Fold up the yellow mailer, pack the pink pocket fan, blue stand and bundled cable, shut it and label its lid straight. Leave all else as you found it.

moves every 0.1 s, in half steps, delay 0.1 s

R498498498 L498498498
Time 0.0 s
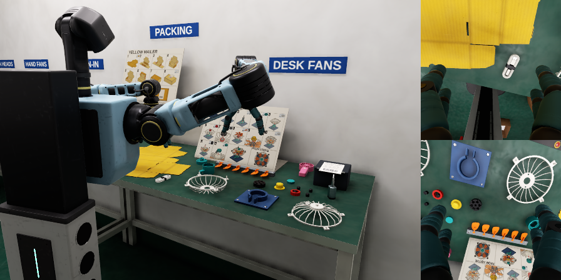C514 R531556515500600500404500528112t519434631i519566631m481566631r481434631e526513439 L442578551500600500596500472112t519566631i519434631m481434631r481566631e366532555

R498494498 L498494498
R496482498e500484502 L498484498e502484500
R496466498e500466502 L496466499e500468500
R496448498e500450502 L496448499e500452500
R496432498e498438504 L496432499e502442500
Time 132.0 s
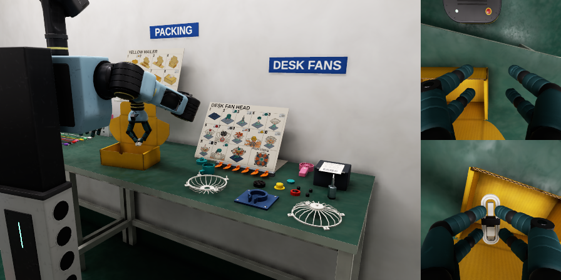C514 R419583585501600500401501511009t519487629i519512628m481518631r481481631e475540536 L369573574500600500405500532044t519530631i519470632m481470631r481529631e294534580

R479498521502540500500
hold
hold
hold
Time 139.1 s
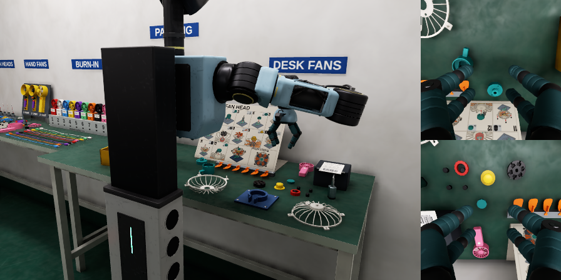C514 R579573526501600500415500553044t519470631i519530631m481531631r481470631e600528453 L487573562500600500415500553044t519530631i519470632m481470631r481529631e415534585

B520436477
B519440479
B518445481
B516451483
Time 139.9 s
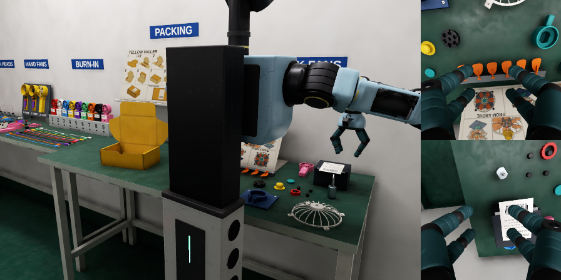C514 R625573503501600501421500561044t519470631i519530631m481531631r481470631e639528429 L537573548500600500421500561044t519530631i519470632m481470631r481529631e468533578

B506484494
B503491497
hold
hold
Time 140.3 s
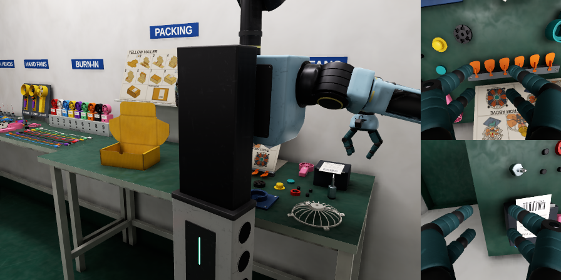C514 R630573501501600500422500562044t519470631i519530631m481531631r481470631e643528426 L542573547500600500422500562044t519530631i519470632m481470631r481529631e473533577

hold
hold
hold
R506504531502506498500
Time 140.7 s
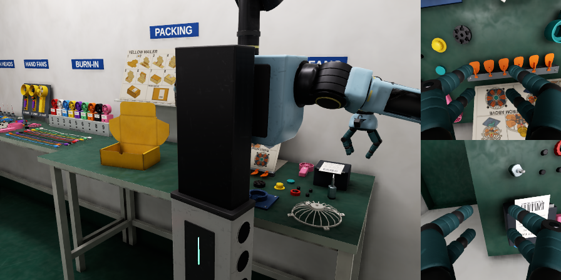C514 R630573501501600500422500562044t519470631i519530631m481531631r481470631e643528426 L542573547500600500422500562044t519530631i519470632m481470631r481529631e474534577

R512508566502510496500
R519512603505516495500
R524514624505520493500
R527516635507522493500
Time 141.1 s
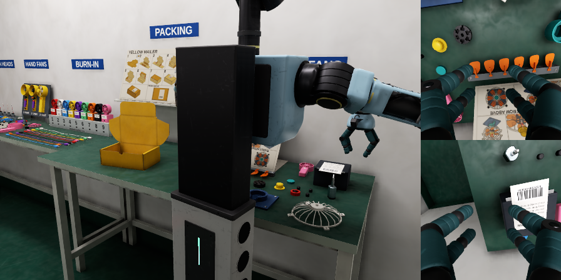C514 R632574513502600502426501567044t519470631i519530631m481531631r481470631e643532438 L542573547500600500422500562044t519530631i519470632m481470631r481529631e474534577

R528516641509522493500
R528518641509522491500
R528518643509522491500
R528518641507522491500
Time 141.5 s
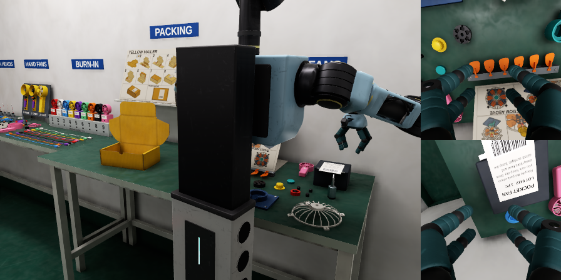C514 R637577535506600504435501576044t519470631i519530631m481531631r481470631e639535458 L542573547500600500422500562044t519530631i519470632m481470631r481529631e474534577

R526522639509522491500
R523548618507518491500
R518576593507514493500
R511594558505510495500
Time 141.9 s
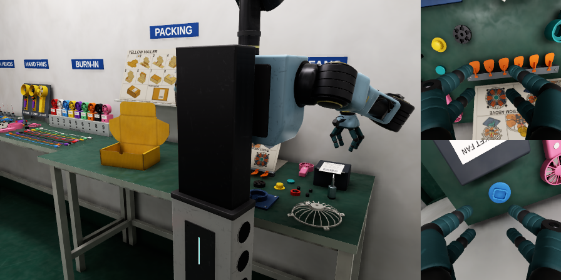C514 R641584555510599506443501582044t519470631i519530631m481531631r481470631e631535475 L542573547500600500422500562044t519530631i519470632m481470631r481529631e474534577

R504596529
R503570508
R500542500
hold
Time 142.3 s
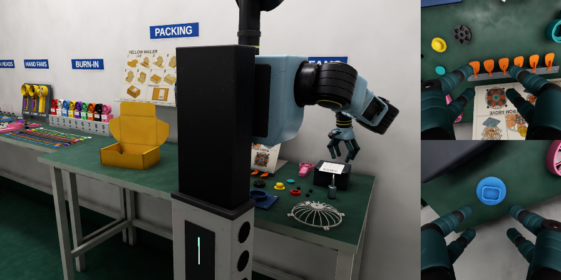C514 R642596559511599507445501584044t519470631i519530631m481531631r481470631e627538479 L542573547500600500422500562044t519530631i519470632m481470631r481529631e474534577

hold
hold
hold
R501518496502502500500
R501538496502506500500
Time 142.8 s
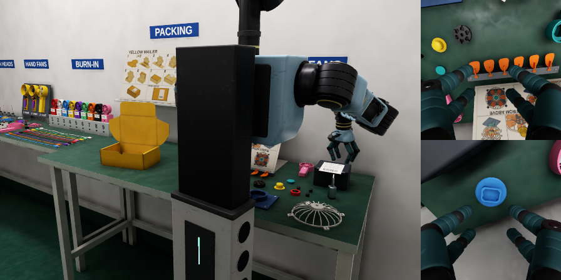C514 R642597559512599507445500583044t519470631i519530631m481531631r481470631e627539479 L542573547500600500422500562044t519530631i519470632m481470631r481529631e474534577

R501550496
R500550498
R500546498
R498542498
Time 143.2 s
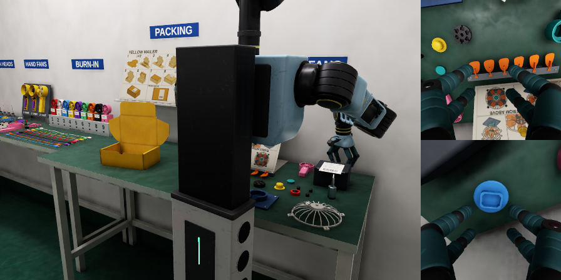C514 R642604559511599507447500585044t519470631i519530631m481531631r481470631e625542479 L542573547500600500422500562044t519530631i519470632m481470631r481529631e474534577

R498528498
R498516498
Re499496504
Rt500505500i500495500m500495500r500505500
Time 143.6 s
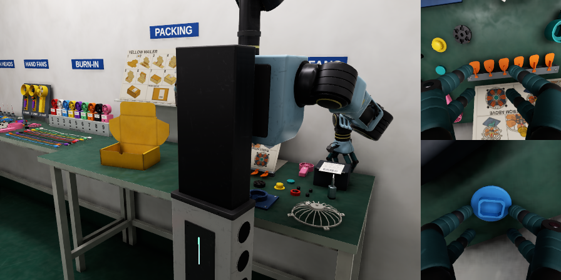C514 R642609559512599507447500585044t519470631i519530631m481531631r481470631e624543480 L542573547500600500422500562044t519530631i519470632m481470631r481529631e474534577

hold
Rt500505500m500495500
Rt500506500i500495500m500495500r500504500
Rt500506500i500495500m500495500r500504500
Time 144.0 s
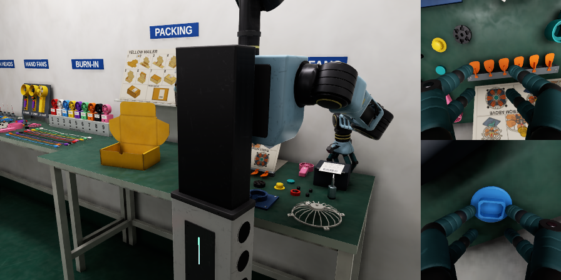C514 R642609559512599508447500585035t519474631i519526631m481526631r481474631e624542480 L542573547500600500422500562044t519530631i519470632m481470631r481529631e474534577

Rt500506500m500495500r500504500
Rt500500499i500501500m500495500r500504500
Rm500495500r500504500
Rm500495500r500504501
